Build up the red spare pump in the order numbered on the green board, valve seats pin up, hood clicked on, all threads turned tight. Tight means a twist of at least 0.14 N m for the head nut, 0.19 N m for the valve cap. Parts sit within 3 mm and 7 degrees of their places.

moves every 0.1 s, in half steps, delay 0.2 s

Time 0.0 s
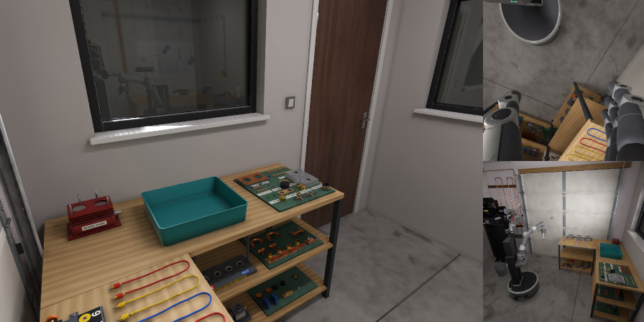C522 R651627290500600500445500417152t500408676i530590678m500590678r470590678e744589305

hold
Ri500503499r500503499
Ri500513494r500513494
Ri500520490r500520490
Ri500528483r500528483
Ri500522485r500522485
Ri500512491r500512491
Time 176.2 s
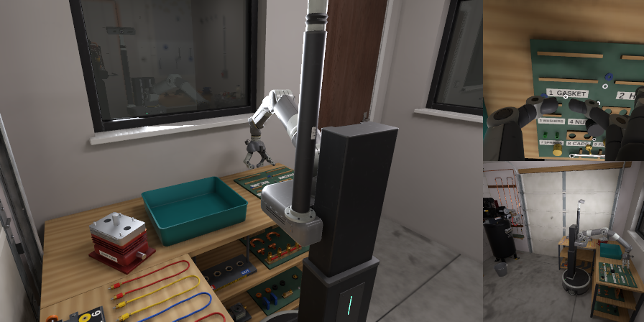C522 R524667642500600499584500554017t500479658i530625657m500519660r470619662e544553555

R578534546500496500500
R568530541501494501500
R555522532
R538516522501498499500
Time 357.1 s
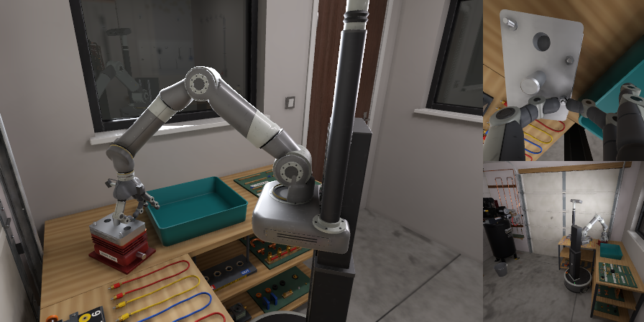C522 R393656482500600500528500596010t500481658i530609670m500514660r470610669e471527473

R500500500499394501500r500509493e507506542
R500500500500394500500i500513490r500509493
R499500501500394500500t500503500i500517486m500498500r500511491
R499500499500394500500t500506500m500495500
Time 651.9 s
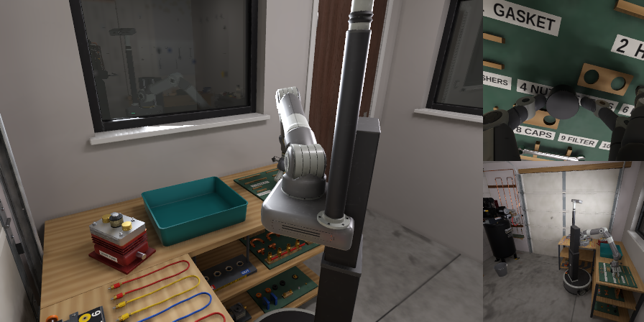C522 R566687624500600500572500570061t500457668i530625657m500541670r470625657e552551553

Rm500495493
Rm500496495
Rt500501502i500499501m500497500r500499501
Rt500503505i500494505m500491499r500494505
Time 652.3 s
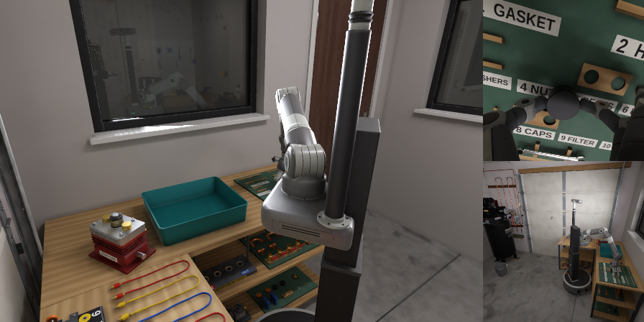C522 R566687624500600500572500570052t500461660i530625657m500536662r470625657e552551553

Rt500507504i500493506m500486498r500493506
Rt500509501i500492506m500485496r500492506
Rt500511497i500492506m500486493r500492506
Rt500512494i500492506r500492506
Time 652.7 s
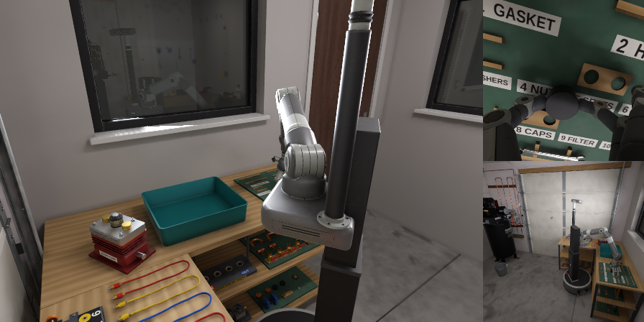C522 R566687624500600500572500570049t500460665i530619661m500533662r470619661e552551553

Ri500492505r500492505
Ri500492505r500492505
Ri500492505m500487495r500492505
Ri500492505r500492505
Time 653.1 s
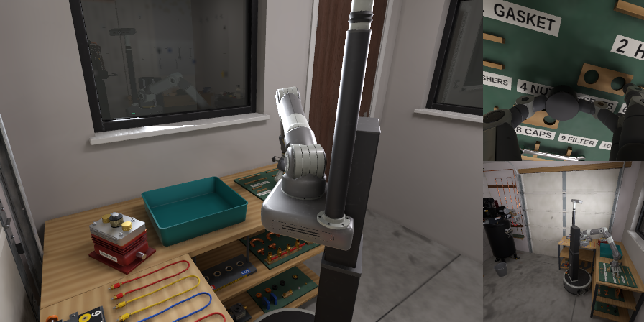C522 R566687624500600500572500570048t500461664i530609668m500533661r470610668e552551553

R500494500i500492505r500492505
R500488500i500492504r500492504
R500482500
R496478496
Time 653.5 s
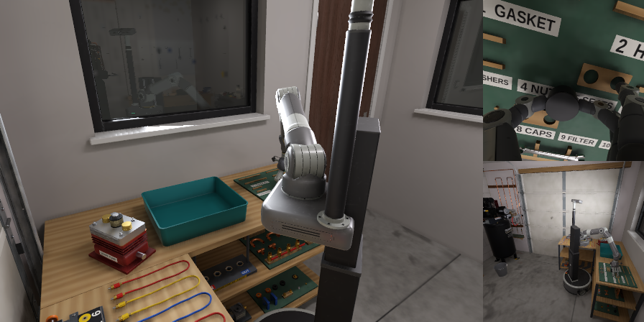C522 R566686624500600500572500570049t500461663i530600674m500533660r470600674e552550553

R476472479i500498501m500487496r500497501
R451468460
R431466446
R422466439
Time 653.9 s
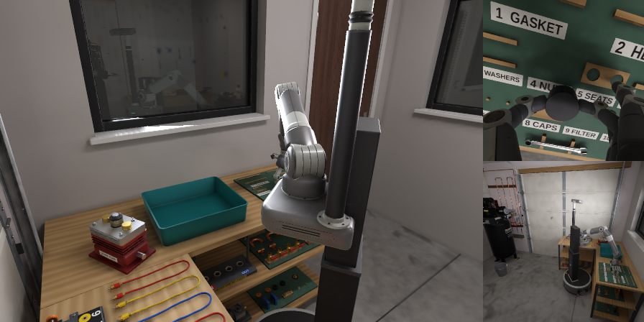C522 R560680620500600501572500570049t500461663i530595676m500533660r470595676e548543549

R419466436
R419466436
R417466437
R417466437e463456452
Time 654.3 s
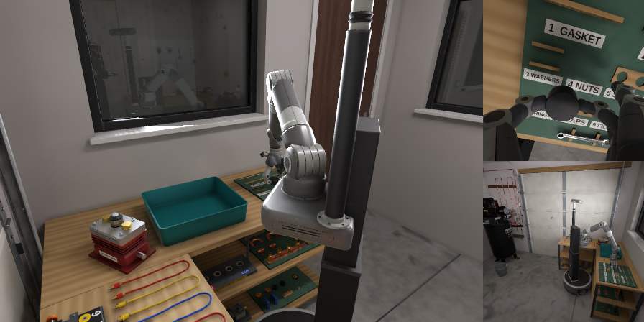C522 R545673607500600501572499570049t500461663i530595676m500533660r470594676e540533541

R419466436e467458451
R420466437
R417466437
R417468437
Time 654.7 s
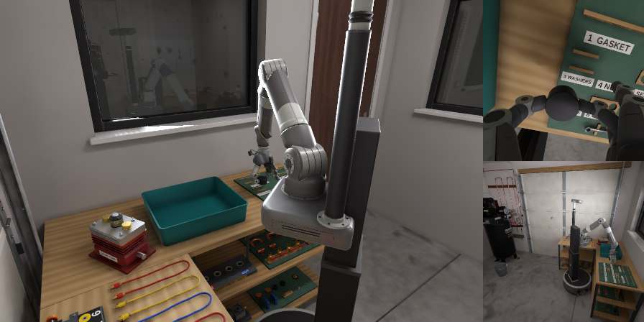C522 R527665593500600501572499570049t500461663i530595676m500533660r470594676e531522530

R419468436
R420468437
R417472437
R416478435
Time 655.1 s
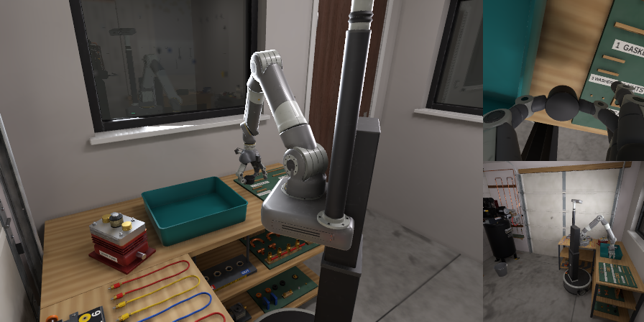C522 R506657577500600501572499570049t500461663i530595676m500533660r470594676e522513514

R418482434
R416486433t500511496m500488497
R415488434
R415488434
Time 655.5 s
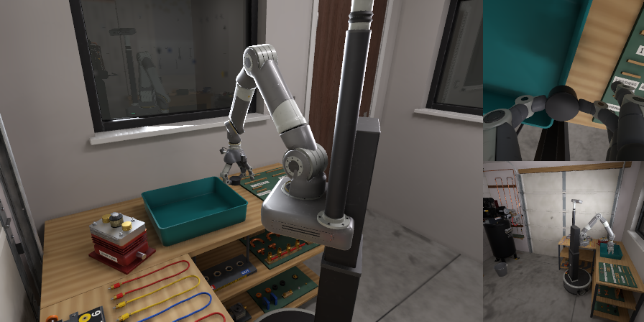C522 R488653562500600501572499570049t500461663i530595676m500533661r470594676e515509503

R415488434
R415488434e479498468
R415488434
R416488435
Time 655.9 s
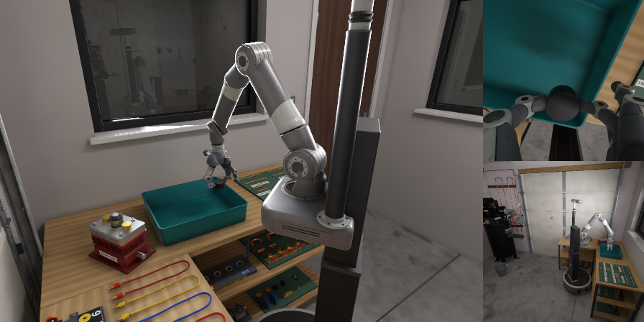C522 R471651549500600501572499570049t500461663i530595676m500534661r470594676e511508496

R416488433
R416488433
R415488434
R415486434
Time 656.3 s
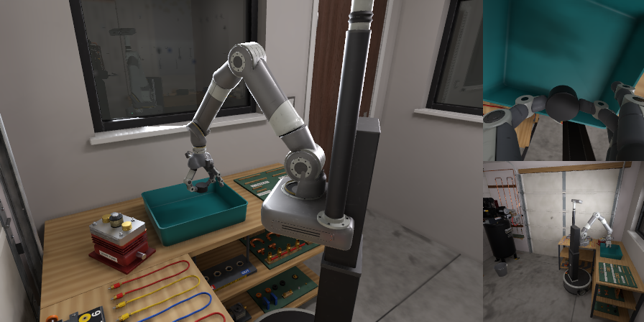C522 R452648533500600501572499570049t500461663i530595676m500534661r470594676e505509488

R415488434
R415488434
R416488435
R418488434
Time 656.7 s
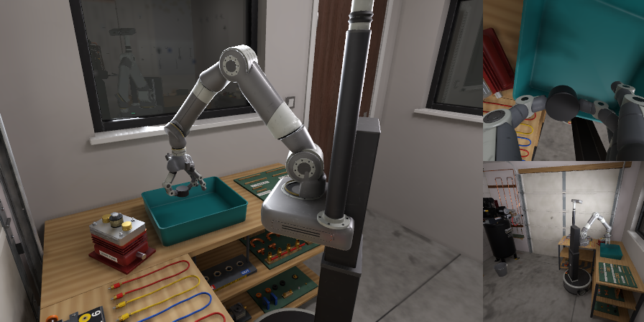C522 R433645518500600500572499570049t500461663i530595676m500534661r470594676e498512480

R418488434
R415486434
R415488434
R415488434
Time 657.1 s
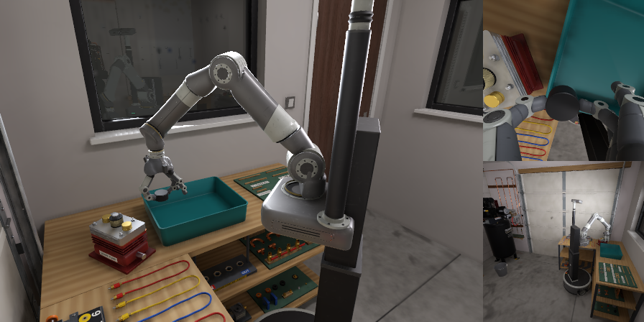C522 R414642503500600500572499570049t500461663i530595676m500534661r470594676e490517473

R416488435
R416488435e461544484
R423490440
R431490446
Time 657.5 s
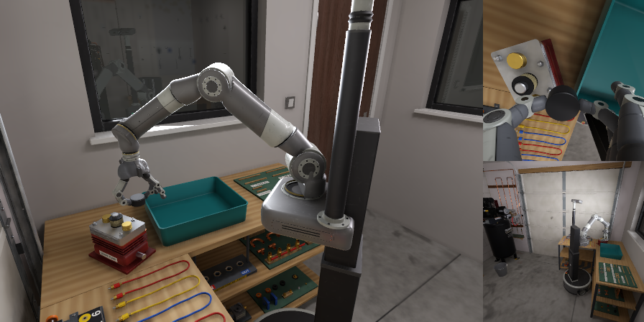C522 R395640488501600501572499570049t500461663i530595676m500534661r470594676e481525467

R447492456
R463494471
R481496488
R495498497
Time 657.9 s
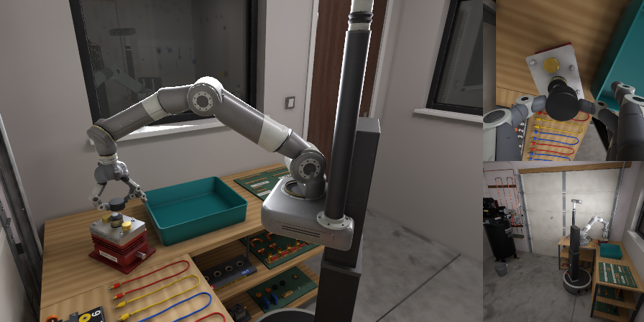C522 R381638477501600501572499570049t500461663i530595676m500534661r470594676e474535463

hold
hold
R500524500t500513495m500486496
R499544501m500485496
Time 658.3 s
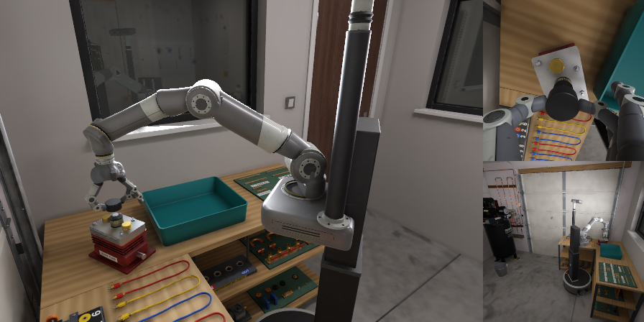C522 R380637476500600500572500570049t500461663i530595676m500534661r470594676e472537463

R499544501t500514493m500484495
R500530500
R503520500
R500514500
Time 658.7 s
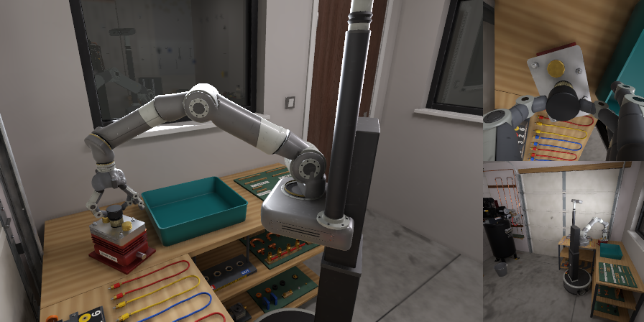C522 R379646476500600500572500570048t500463662i530595676m500534661r470594676e471540463

R500514500
R500514500
R501512501
R501512501
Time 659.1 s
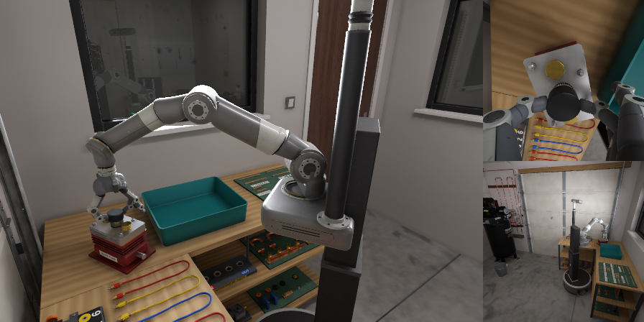C522 R379649476500600500572500570048t500463661i530595676m500535662r470594676e470541463

R501514501
R501518501
R501520501
R501522501
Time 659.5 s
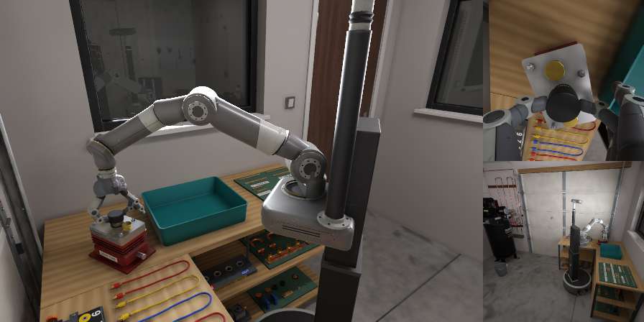C522 R379651476500600500572500570048t500463660i530595676m500534661r470594676e469542463

hold
R501520501t500511499m500481494
hold
hold
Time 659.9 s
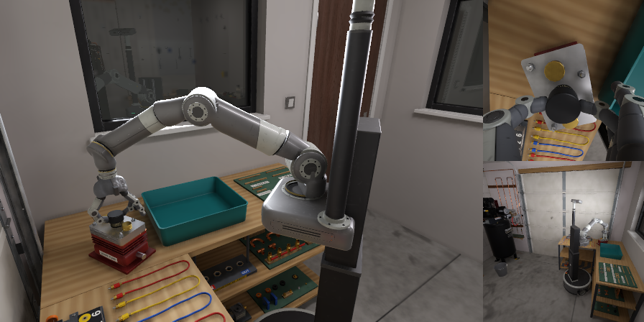C522 R379652476500600501572500570048t500463659i530595676m500534659r470594676e469543463

hold
R500510500
R500502500
R500496500
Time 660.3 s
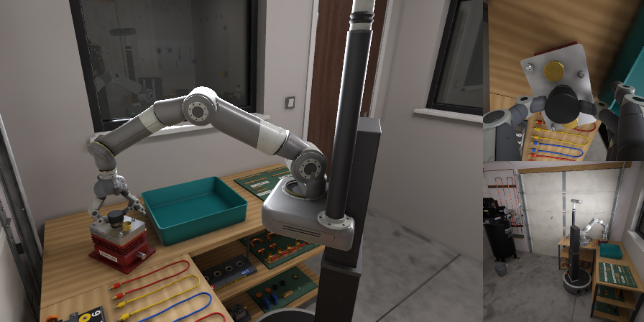C522 R379651476499600500572500570048t500461661i530595676m500533658r470594676e469543463

R500492500
R500492500
hold
hold
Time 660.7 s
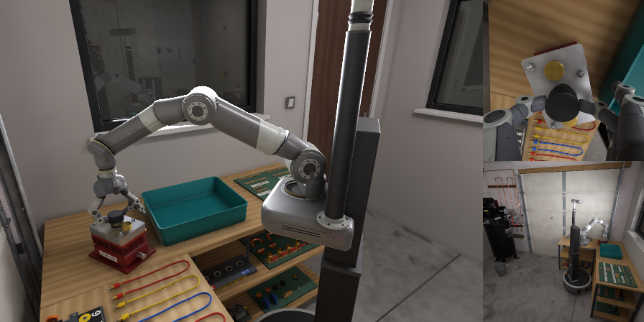C522 R379651476500600500572500570048t500462662i530595676m500533660r470594676e469542463

R500500500
hold
hold
hold
R500500500500500500500
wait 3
Rt500512495m500482493
Rt500506498m500491497
Rt500500501m500499500
Rt500499501m500501500
Rt500497505m500502503
Rt500496506m500503505
Rt500496507i500510495m500506510r500510495
Rt500497503i500517491r500520489
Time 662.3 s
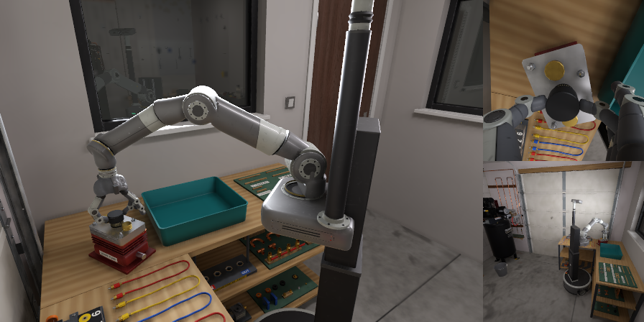C522 R379650476499600500572500570053t500460664i530595676m500536661r470594676e469542463

Rt500500499i500517490m500502504r500520489
Ri500515490r500518488
Ri500512491r500512491
R500480500i500511491r500508493
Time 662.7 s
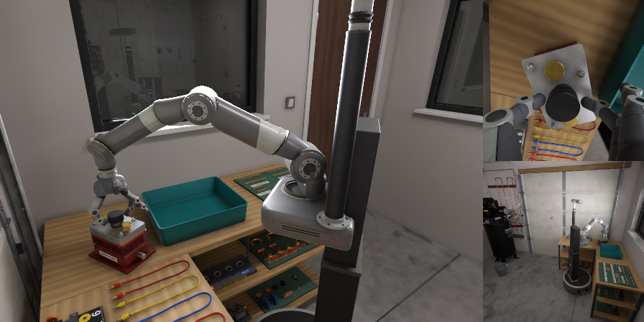C522 R379651476500600500572500570063t500455670i530609669m500542670r470611668e469542463

R500450500m500500501r500505496
R506426500t500491507i500504496m500509508r500502498
R513418499t500482508m500517508r500504496
R521416497t500482506m500517505
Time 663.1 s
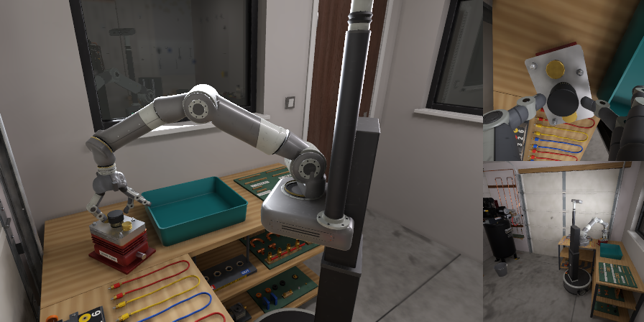C522 R379646476500600500572500570061t500457668i530623659m500541670r470622660e471540463

R530418498
R531426499r500504496
R527438497
R520452498
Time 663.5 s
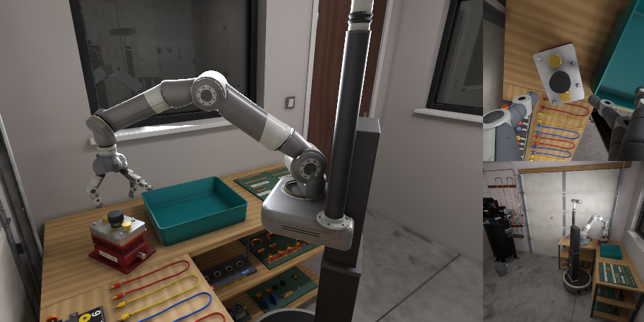C522 R384627476499600500572501570096t500439676i530624657m500559678r470622660e478529462

R516462500
R510476499
R504492499
hold
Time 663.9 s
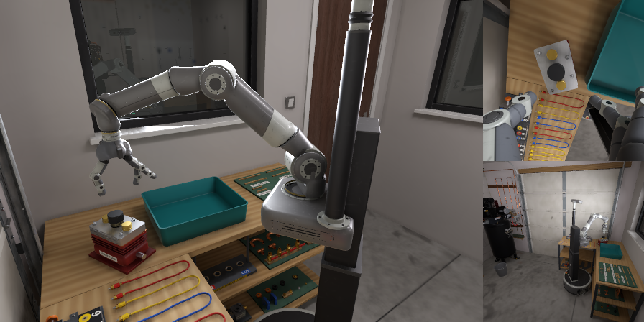C522 R389615475499600500572500570100t500437676i530624657m500560678r470622660e484522461

hold
R501500501
hold
hold
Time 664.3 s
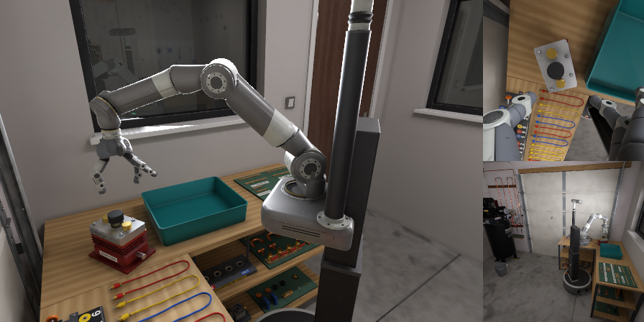C522 R389614475500600500572500570100t500437676i530624657m500560678r470622660e484522461

hold
hold
hold
hold
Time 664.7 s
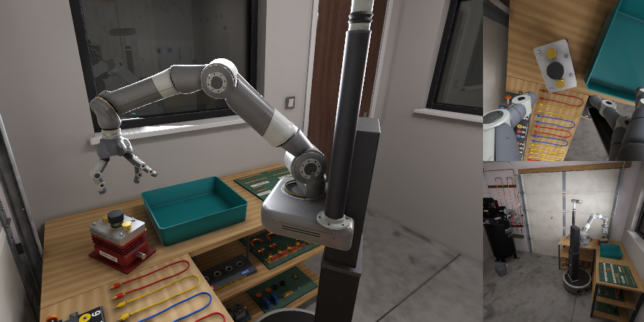C522 R389614475500600500572500570100t500437676i530624657m500560678r470622660e485522461

hold
hold
hold
hold
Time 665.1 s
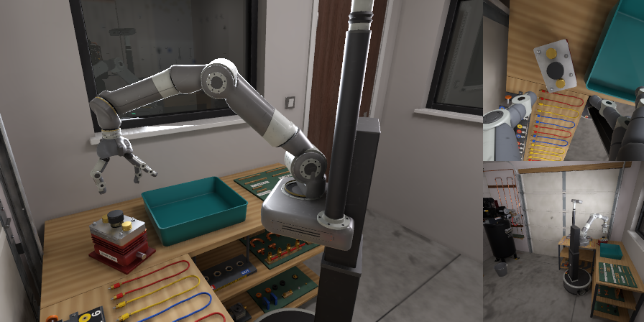C522 R389614475500600500572500570100t500437676i530624657m500560678r470622660e485522461

done
